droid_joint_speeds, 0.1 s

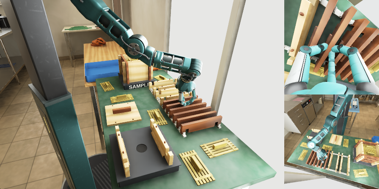R joints 55 41 38 37 -95 56, 420 -361 58, 10 -5 -99, -44 -90 0, 8, tips 0 -21 152, 7 4 148, -7 4 148. Torso joints 811. Base. Camera -263 -769 562, 58 64 -50, 73 -68 -2

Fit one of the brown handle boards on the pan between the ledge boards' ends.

[-0.10, -0.23, 0.96, -0.07, -0.45, 0.49, 1.00, 0.000, 0.000, 0.000, 0.000, 0.000, 0.000, 0.000, 0.000, 0.000, 0.000, 0.000, 0.000, 0.00]
